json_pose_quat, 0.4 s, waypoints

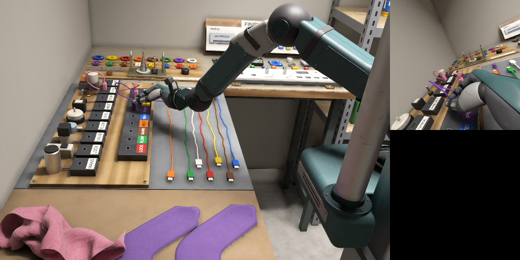R 542 603 66, 3 92 -39, 100 -3 1, 0, tips 18 37 125, 17 55 125, 6 44 72. Base. Camera -600 527 608, 87 -9 -49, -7 -100 6
{"arm": {"position": [0.542, 0.603, 0.066], "rotation": [0.379, -0.597, -0.584, -0.399], "gripper": 0.000, "thumb": [0.018, 0.037, 0.125], "index": [0.017, 0.055, 0.125], "middle": [0.006, 0.044, 0.072]}, "base": [0.000, 0.000, 0.000]}

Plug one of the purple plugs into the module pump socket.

{"arm": {"position": [0.542, 0.603, 0.067], "rotation": [0.378, -0.602, -0.585, -0.391], "thumb": [0.015, 0.040, 0.123], "index": [0.016, 0.053, 0.125]}, "base": [0.000, 0.000, 0.001]}
